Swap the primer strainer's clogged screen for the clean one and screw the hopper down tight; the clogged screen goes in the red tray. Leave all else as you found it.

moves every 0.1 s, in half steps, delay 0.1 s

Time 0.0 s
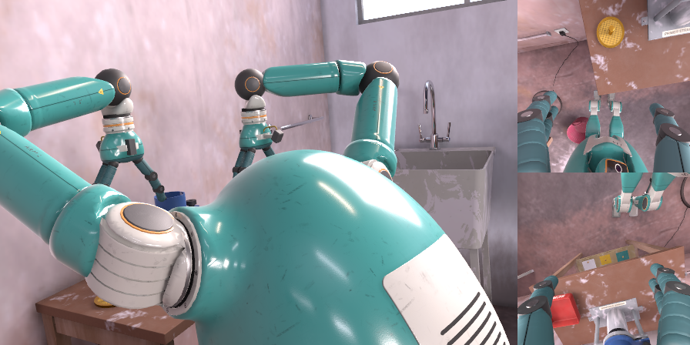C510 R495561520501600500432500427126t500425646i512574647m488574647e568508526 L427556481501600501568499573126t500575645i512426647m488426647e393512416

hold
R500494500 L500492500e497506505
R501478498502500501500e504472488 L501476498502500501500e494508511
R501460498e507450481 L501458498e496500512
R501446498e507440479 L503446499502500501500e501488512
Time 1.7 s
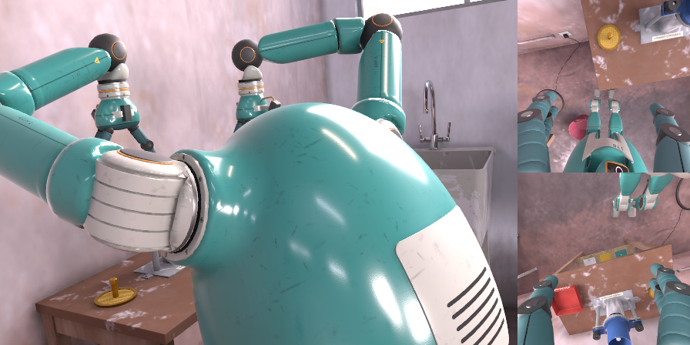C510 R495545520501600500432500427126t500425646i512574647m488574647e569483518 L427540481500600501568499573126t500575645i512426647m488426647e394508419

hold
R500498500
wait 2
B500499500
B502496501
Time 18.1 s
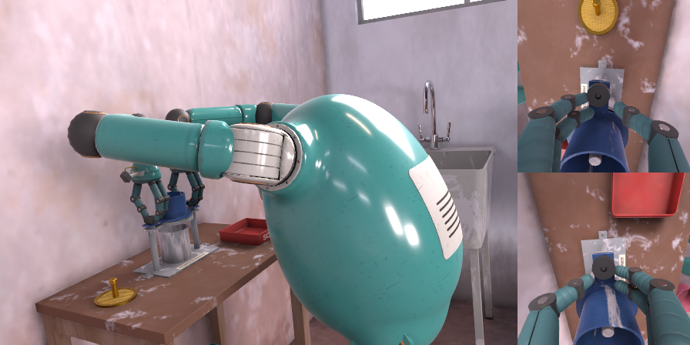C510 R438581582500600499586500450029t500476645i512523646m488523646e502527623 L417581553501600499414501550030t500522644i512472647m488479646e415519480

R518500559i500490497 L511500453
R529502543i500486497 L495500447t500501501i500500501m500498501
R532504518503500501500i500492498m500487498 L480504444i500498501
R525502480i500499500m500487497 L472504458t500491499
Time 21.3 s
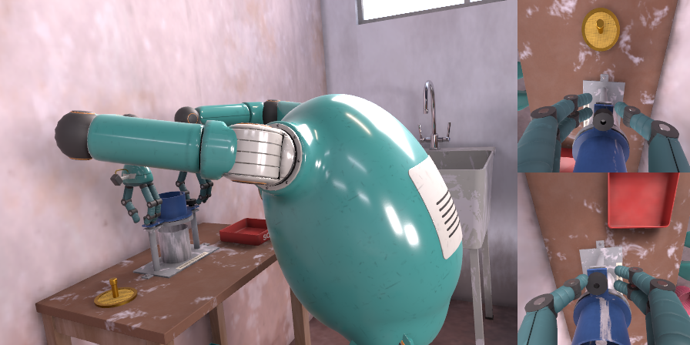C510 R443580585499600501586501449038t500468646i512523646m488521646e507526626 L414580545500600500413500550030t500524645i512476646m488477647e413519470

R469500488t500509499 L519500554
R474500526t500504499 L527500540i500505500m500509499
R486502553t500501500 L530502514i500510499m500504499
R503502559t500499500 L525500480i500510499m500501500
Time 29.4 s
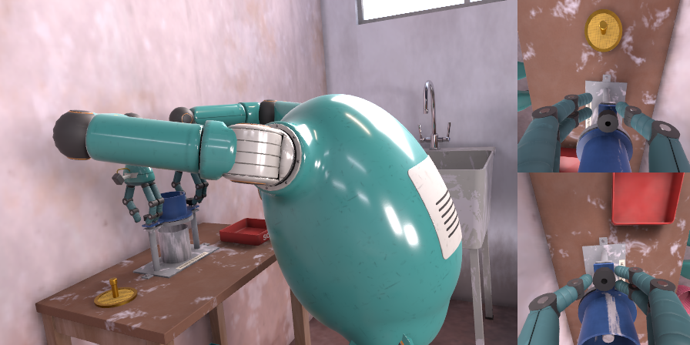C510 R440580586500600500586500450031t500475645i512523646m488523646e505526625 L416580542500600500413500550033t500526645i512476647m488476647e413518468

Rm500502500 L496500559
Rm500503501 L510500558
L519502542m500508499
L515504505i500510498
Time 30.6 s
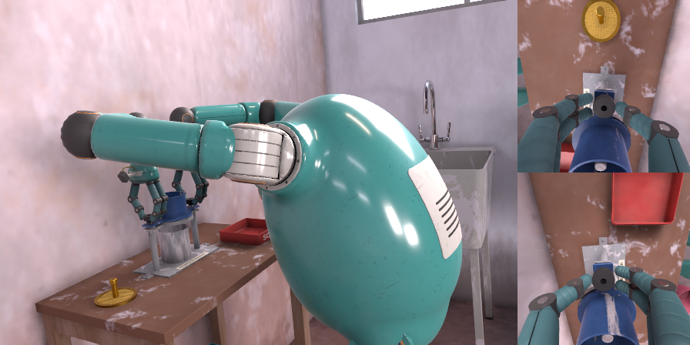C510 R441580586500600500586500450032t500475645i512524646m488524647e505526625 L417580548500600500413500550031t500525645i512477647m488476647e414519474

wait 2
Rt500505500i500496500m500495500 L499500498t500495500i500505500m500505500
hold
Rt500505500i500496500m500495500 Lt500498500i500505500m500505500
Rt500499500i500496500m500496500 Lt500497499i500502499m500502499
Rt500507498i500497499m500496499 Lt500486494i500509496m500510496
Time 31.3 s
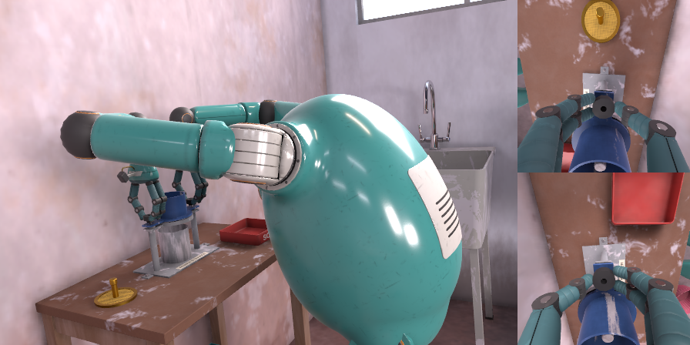C510 R441580586500600500586500450025t500478646i512520646m488519647e505526625 L417580548500600500413500550025t500523646i512481647m488480647e414519474

Rt500519493i500488496m500488496 Lt500475489i500517493m500518493
Rt500529486i500481492m500481491 Lt500471486i500520492m500521491
Rm500480491 Lt500470485i500520492m500522491
R502498499500480500500t500526488m500481492 L502498499500482500500t500470485i500521491m500523490
R502498499500448500500t500525489 L502498499500448500500
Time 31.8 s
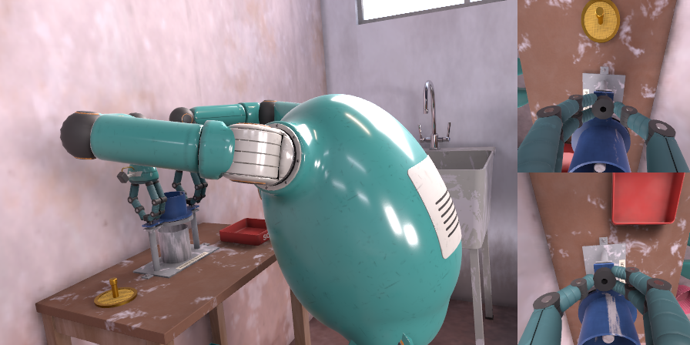C510 R440580586500600500586500450020t500480645i512518646m488518646e505526625 L417580548500600500413500550020t500520645i512483645m488482646e414519474

R502494499500440500500i500482494m500482493 L502496499500438500500i500520492e503486501
R504490500500456500500 L502490499500456500500
R506486501501476502500t500525489i500481493 L505486504501476502500t500472486i500517493
R505488504t500524489m500486494 Lt500474487i500515494
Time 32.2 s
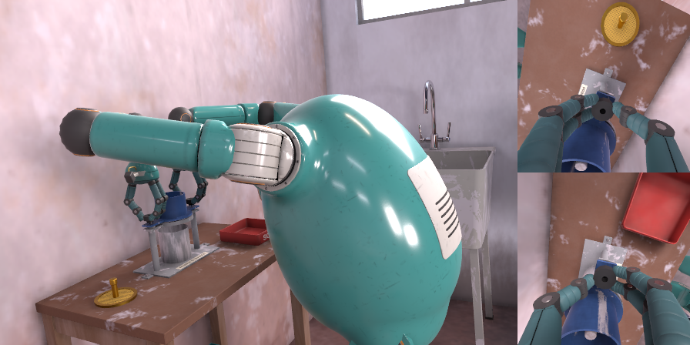C510 R440580585500600499598500481021t500480645i512520646m488515646e505527625 L417580547501600499402501518019t500519644i512485645m488480646e414517474

R503490505500496500500t500521491m500490496 L503488505t500476488i500514494m500523490
Rt500519492i500482493m500493498 Lt500477489i500513495m500522491
Rt500518492m500494498 Lt500478490i500512495
R503498505502502499500t500516494i500483494m500495499 L502496503502502499500i500511495
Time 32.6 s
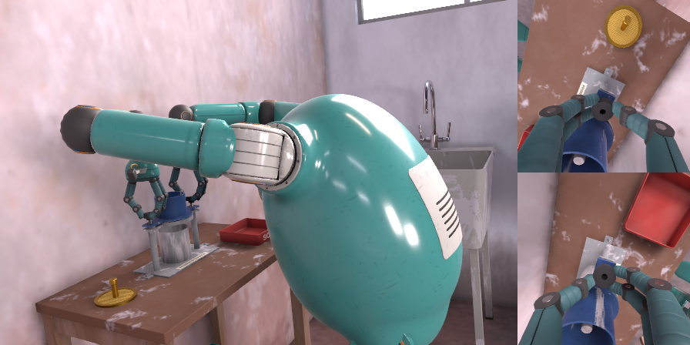C510 R440578585500600499599500485019t500481645i512520647m488513645e505526625 L417578548500600499401500514019t500519644i512486645m488480646e414516474

R503492505502508499500i500484494 L502490503502508499500t500479491i500511496m500521492
R504486510500516500500t500515494m500495498 L499484503500514500500
R501478516500524500500m500495498 L497478499500522500500
R495480538500526500500t500511496i500486495m500498499 L481482481500526500500t500484494i500507498m500517494
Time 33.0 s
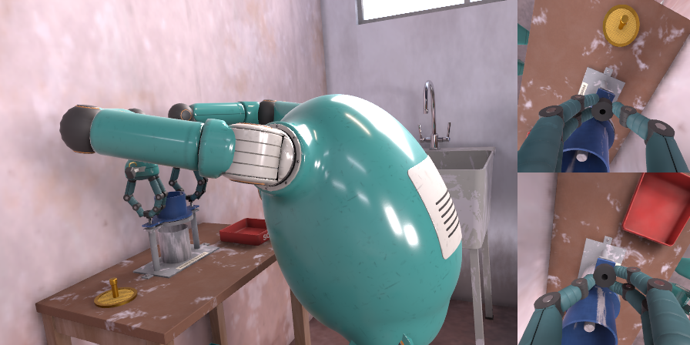C510 R440577586500600499598500479019t500481645i512521647m488514645e505525625 L417576548500600500402500519019t500519644i512485645m488480646e414516474

R489490570500526500500t500509497i500488496m500499500e519492512 L456490455500530500500t500486495i500505498m500516494
R484504592500528500500m500499500e520496513 L441508442500532500500
R483514598500528500500 L441524442500530500500t500486495
R488536583502522499500 L456550455500522500500
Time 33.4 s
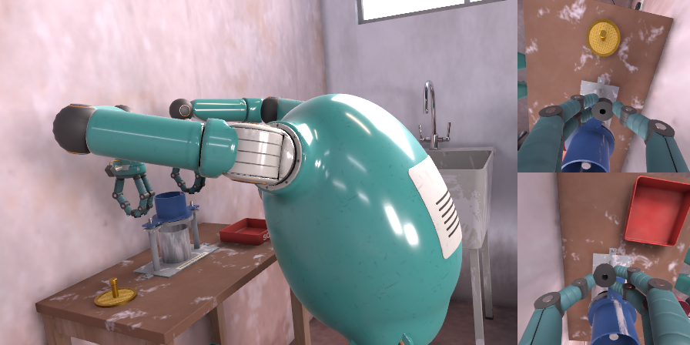C510 R439574597500600499593500462020t500481645i512521647m488515646e509524627 L410574541500600500407500538020t500519645i512485646m488480647e413516466

R491564555502512499500 L475572475500510500500
R495588529500506500500 L488590488
R497598511501502502500 L496596498
R499594503e501540502 L500590500
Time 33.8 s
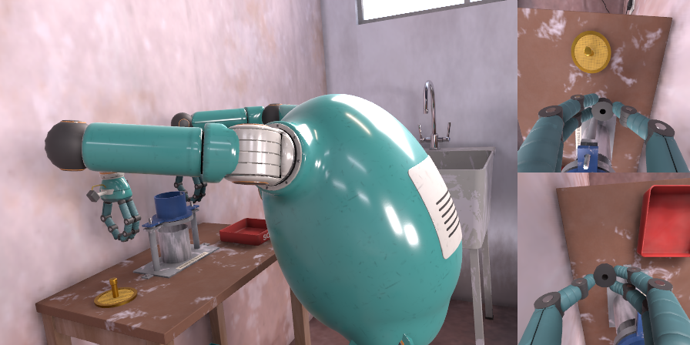C510 R436585612500600499587499450020t500481645i512521647m488515646e510531629 L402587533500600499413500550020t500519645i512485645m488480647e412523460

R500588500e499536498 L500580500
R500574500 L500566500
R500556500 L501548502
R500540500 L500534500
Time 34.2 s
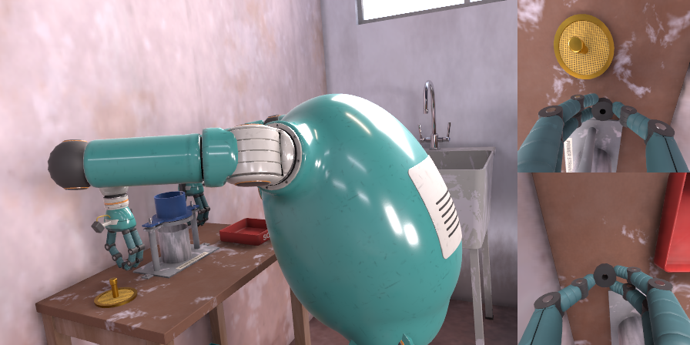C510 R436607613500600500587500450020t500481645i512521647m488515646e510539629 L402607533500600499413501550020t500519645i512485645m488480647e411532461

R500530500 L500526500
R500524500 L500524500
R500518500 L500518500
R500512500 L500510500
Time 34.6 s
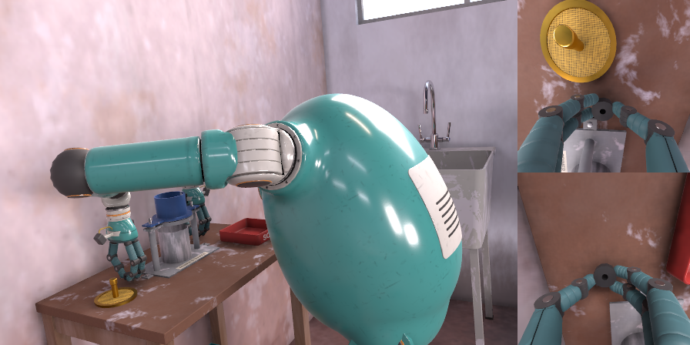C510 R436614613500600500586500450020t500481645i512521647m488515646e509543628 L402614533500600499413500550020t500519645i512485645m488480647e411535462

L500504500
Rt500510496i500485494m500497499 Lt500484494i500507498m500517494
Rt500512496i500484494m500496499 Lt500482492i500508497m500519492
Rt500514495i500483494m500495499 Lt500480491i500510496m500521491
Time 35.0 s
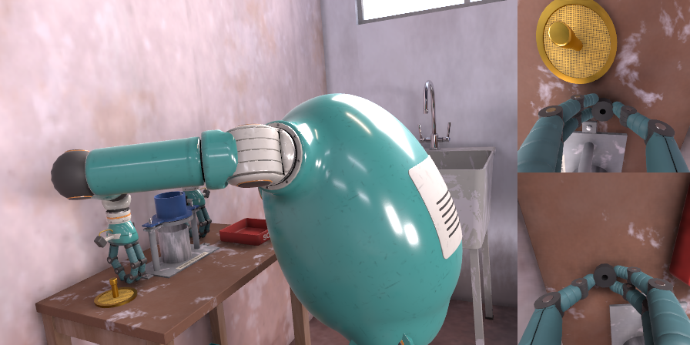C510 R436615613499600500587500450020t500481645i512521647m488515646e509544628 L402615533500600499413500549020t500519645i512485645m488480646e411536462

Rt500507498i500491498m500498500 Lt500490496i500505498m500511496
Rt500499500i500500501m500501500 L500500500t500501500i500499500m500500501
R501502502t500498500i500502500m500502500 Lt500502500i500498500m500499500
Rt500497500i500503500m500503500 Lt500503500i500497500m500497500
Rt500497500i500504500m500505500 Lt500503500i500496500m500496500
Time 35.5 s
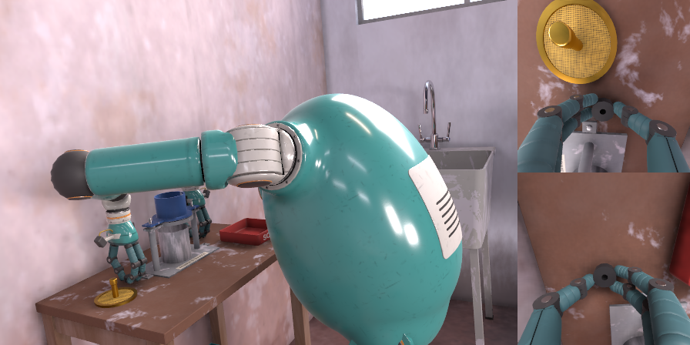C510 R436615613500600500587500450022t500479645i512522647m488515646e509544628 L402615533500600499413500550023t500521645i512484645m488479647e411536462

R500498500t500492500i500508500m500512500 L500498500t500508501i500489501m500492500
R500484500t500485500i500516500m500519501 L500488500t500514501i500483501m500487500
R500464500t500478500i500522500m500524501 L500470500
R500440500t500474500i500525499m500527500 L500458500
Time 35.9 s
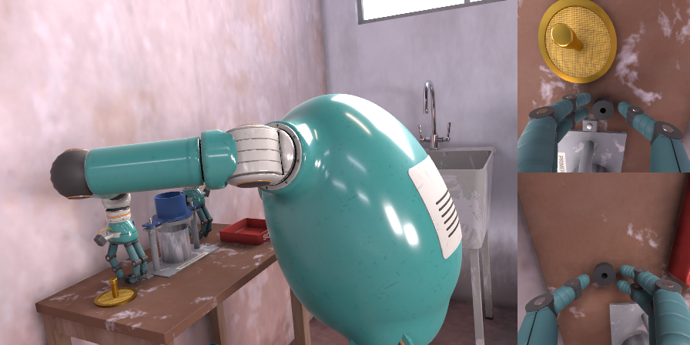C510 R436613613500600500586500450047t500468646i512534647m488530647e509544628 L402613533500600499413500549045t500532646i512471646m488469647e411536462

R499418498t500475500i500524500m500526500 L500454500i500496500e501470494
R499404498i500515500 L502452499i500498500
R500398500e500444500 L501452497
R502398499e499444498 L499458487
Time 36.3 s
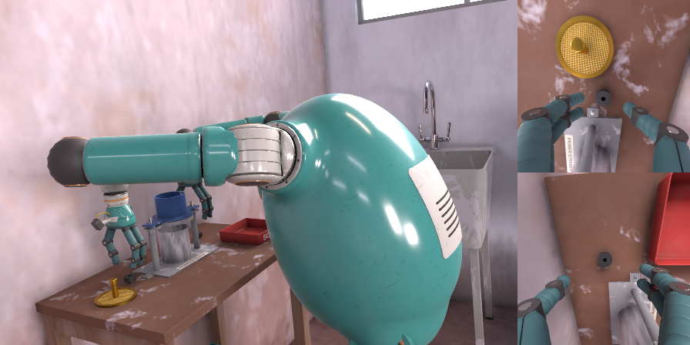C510 R436598613499600500586501450098t500442646i512558647m488556647e510536629 L402604533500600500413500549054t500536646i512465646m488464647e411530461

R502396499e500448496 L496466474
R500400488t500499500e494454490 L496482463
R496400474e488452484 L496494455
R492418453 L496506451
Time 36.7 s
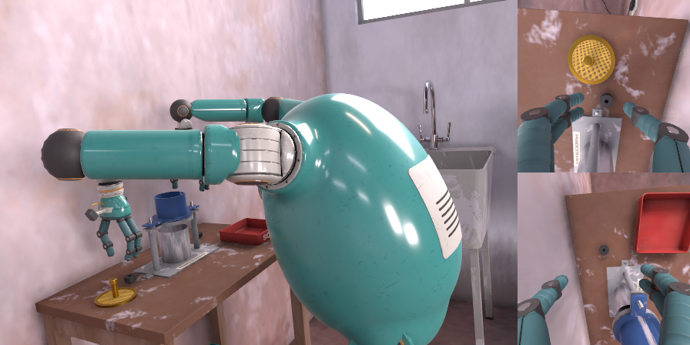C510 R436572611499600500586501450103t500439646i512560647m488559647e510524628 L401597527500600500413500549055t500537646i512465646m488464647e412526455

R490440426499500498500 L494508452
R488464409 L495508454
R486486401 L496506455
R485498396e461492463 L497504464
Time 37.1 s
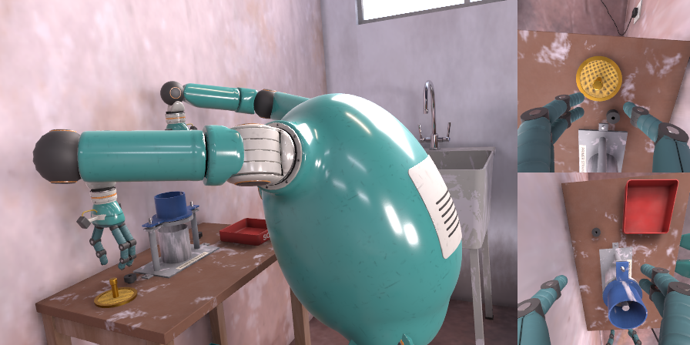C510 R434561597500600500586500450104t500439646i512560647m488559647e504517622 L401598517500600500413500549055t500537646i512465646m488464647e413525446

R485500396e460490459 L497504476
R487510402e460496459 L498504485
R489530413 L499502491
R491548440497500499500 L500502496
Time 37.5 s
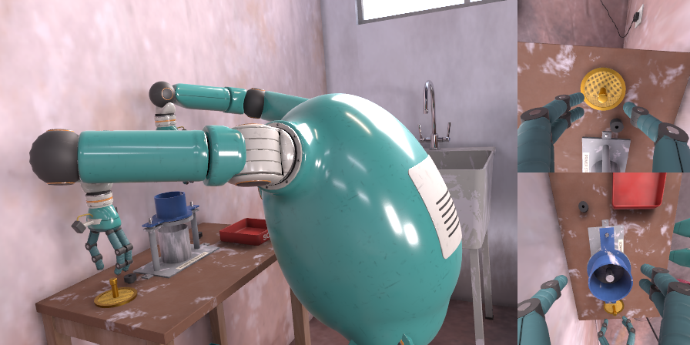C510 R431562573500600501586500450104t500439646i512560647m488559647e495516613 L400599511500600499413500549055t500537646i512465646m488464647e414525440

R495554473 L499498498
R500550496
R501536502
R500520500
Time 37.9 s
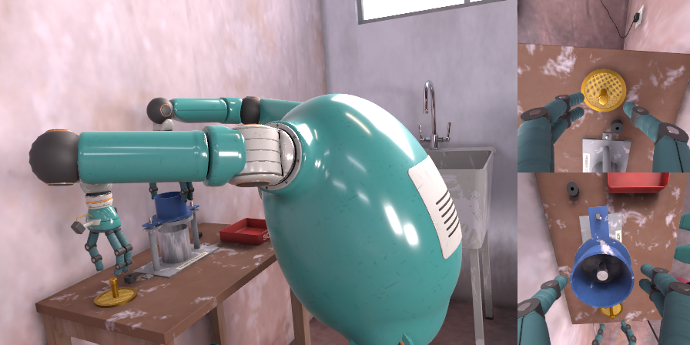C510 R430573567500600499586500449104t500439646i512560647m488559647e491522611 L400599511500600499413500549055t500537646i512465646m488464647e414525440

R500512500
hold
hold
hold
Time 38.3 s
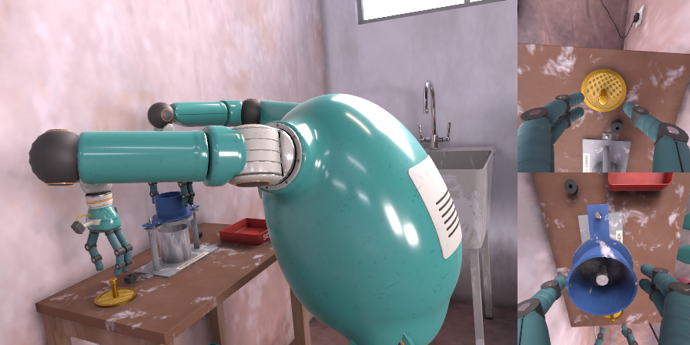C510 R430575567500600499586500449104t500439646i512560647m488559647e491523611 L400599511500600499413500549055t500537646i512465646m488464647e414525440

hold
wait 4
R498500501t500509500i500493500m500493500 L500514500t500491500i500508500m500508500
R496500500t500513500i500490500m500489500 L501526502t500488500i500512500m500512500
Ri500490500m500489500 L501532502t500488500i500512500m500512500
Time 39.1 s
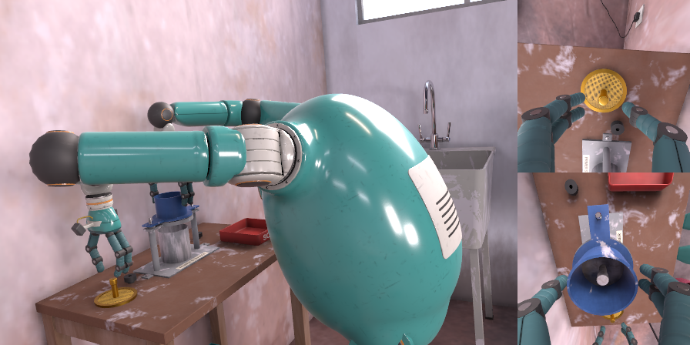C510 R430575567500600499586500450096t500443646i512557647m488556647e491523611 L400601511500600499413500550048t500533646i512468646m488467647e414525440

Ri500490500m500489500 L500530500t500487500i500512500m500512500
Rt500495500i500501500m500501500 L500522500502500499500t500487500i500512500m500512500
Rt500505501i500495500m500494500 L500514500t500489500i500512500m500512500
Rt500517500i500487500m500486500 Lt500496498i500503499m500503499
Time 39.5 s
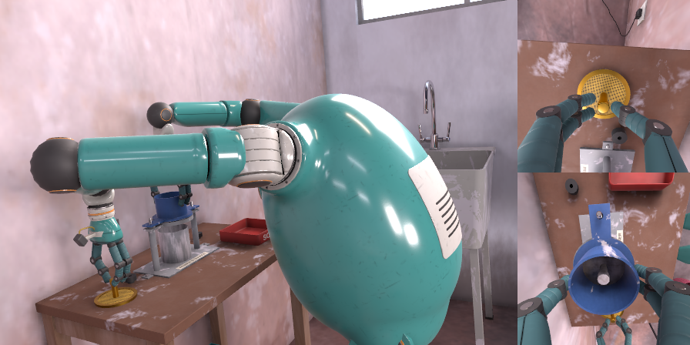C510 R430575567500600499586500450084t500448646i512549647m488549647e491523611 L400607511500600500413500550017t500517646i512483647m488482647e414528440

Rt500528497i500478498m500477498 Lt500490495i500506497m500507497
Rm500477497 Lt500484492i500510495m500511495
R500498500t500527496i500477497m500475497 L500500500t500490496i500507498m500508497
R500484500 Lt500490495i500507497m500510496
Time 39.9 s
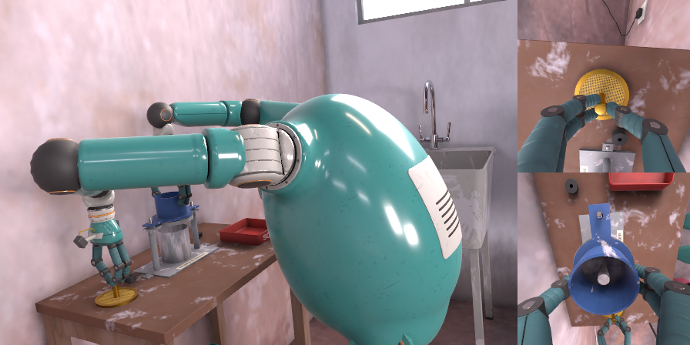C510 R430575567500600499586500449078t500452646i512546647m488546647e491523611 L400607511500600500413500550007t500511643i512488645m488486646e414529440

R499464498i500478497 Lt500489494i500508497m500511495
R499444498503498501500t500527496 Lt500487494i500509496m500513495
R506434499e501460490 Li500509497
R524436490500500500500e509460499
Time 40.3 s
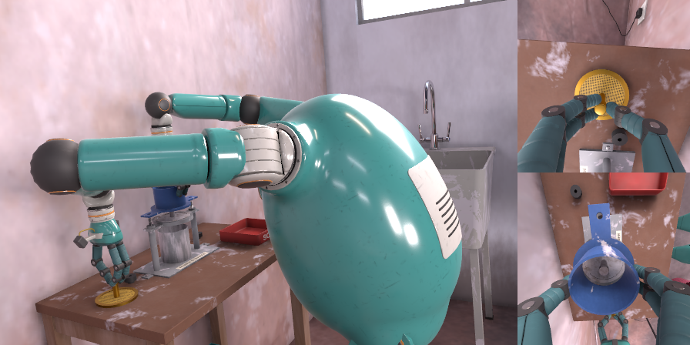C510 R430566567500600500587500450078t500451646i512546647m488546647e491520610 L400607511500600500413500550006t500511643i512489644m488486645e414529440

R547452481e520472513
R571476470e527484525
R588492464e531490531
R594504461e526496526
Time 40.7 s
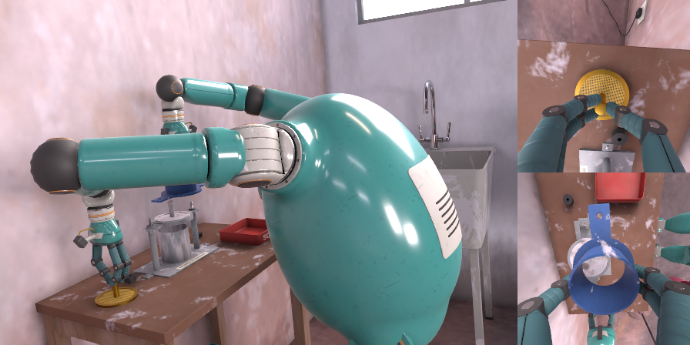C510 R442558562499600500587501450078t500451646i512546647m488546647e495513612 L400607511500600500413500550006t500511644i512489645m488486645e414529440

R592510462e523496521
R586532464e515508517
R574554468e509520515
R550576478e503534512
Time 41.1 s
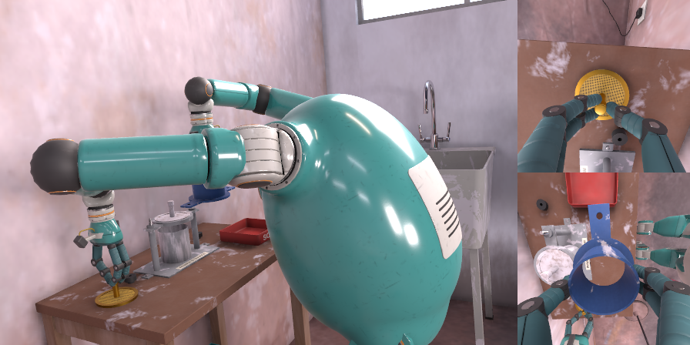C510 R461563554499600501587501450078t500451646i512546647m488546647e500513618 L400607511500600500413500550006t500511644i512489645m488486645e414529440

R530590488e495546508
R515598493e491554505
R503602498501500497500e490558504
R500594500e494556501 Lt500486494i500509497m500514495
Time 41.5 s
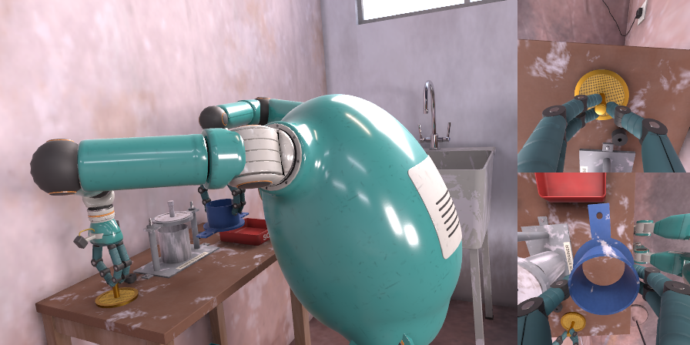C510 R467581552499600500587501450078t500451646i512546647m488546647e500523620 L400607511500600500413500550006t500511644i512489645m488486645e414529440

R500590500e497554502 Lt500487494m500513495
R500572500e498544501
R500554500e500534500
R500538500e500522500
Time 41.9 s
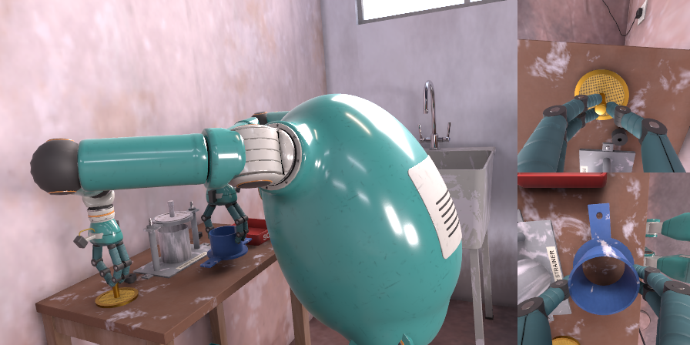C510 R467600552500600501587500450078t500451646i512546647m488546647e498535620 L400607511500600500413500550006t500511644i512490645m488486646e414529440

R501530502e500518500
R500522500e500514500
R500514500e500508500
R500508500e500504500
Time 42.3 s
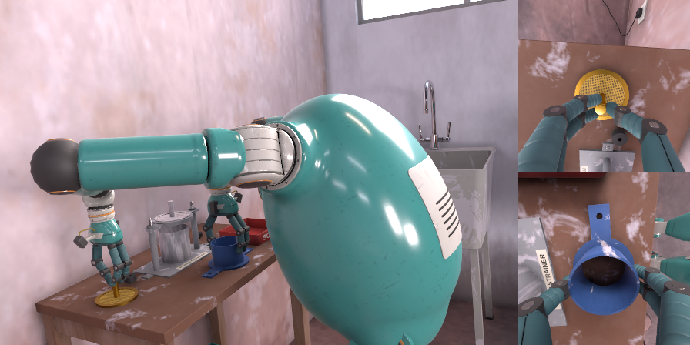C510 R467608552500600500587500450078t500451646i512546647m488546647e498539620 L400607511500600500413500550006t500511644i512490645m488486646e414529440

hold
hold
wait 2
L499500503
hold
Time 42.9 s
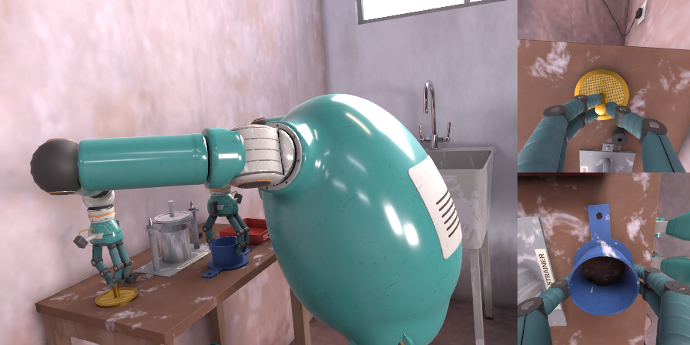C510 R467608552500600500587500450078t500451646i512546647m488546647e498539620 L400607511500600500413500550006t500511644i512490645m488486646e414529440

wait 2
Rt500514499i500489499m500488499
R501504502t500501500i500500501m500500501
Rt500499500i500502500m500502500
Rt500498500i500503500m500503500
R500500500t500497500i500503500m500503500
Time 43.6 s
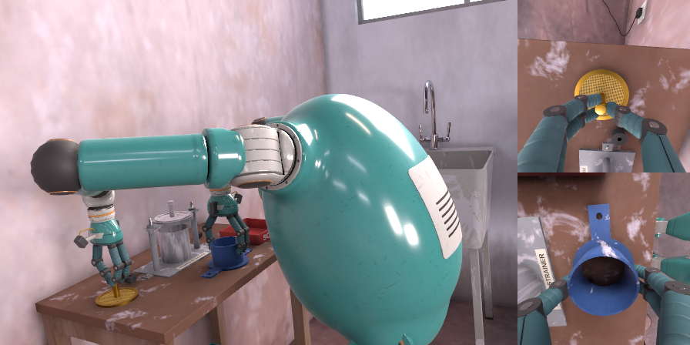C510 R467608552500600500587500450081t500449645i512547647m488548647e498539620 L400607511500600500413500550006t500511644i512490645m488486646e414529441

R500494500t500493500i500507500m500506500
R500474500t500495500m500506500
R500452500
R500428500
